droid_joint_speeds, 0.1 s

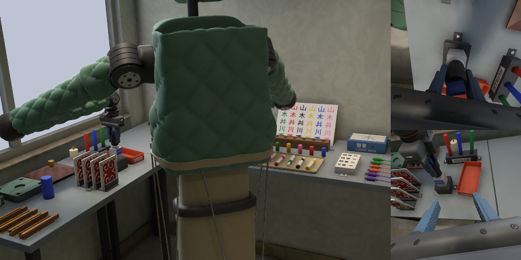R joints 54 36 -80 131 34 -56 -145, 569 103 231, 37 66 -65, 87 -49 0, 66. L joints 40 59 -56 123 63 -94 9, 597 294 150, 0 0 -100, 74 68 0, 35. Torso joints 874. Base. Camera -1462 374 771, 93 -22 -28, -24 -97 -5

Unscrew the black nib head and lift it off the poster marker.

[0.00, 0.00, 0.00, 0.00, 0.00, 0.00, 0.00, 0.40, -0.21, -0.09, 0.27, -0.02, -0.05, -0.13, 2.00, 1.00, 0.000, 0.000, 0.000, 0.00]
